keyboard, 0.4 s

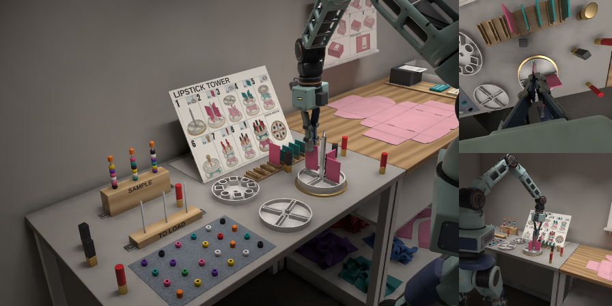R 228 550 1197, 5 100 -7, 74 0 67, 3. Base. Camera 1408, -1 43 90, 100 3 0

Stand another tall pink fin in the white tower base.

> f4 x3
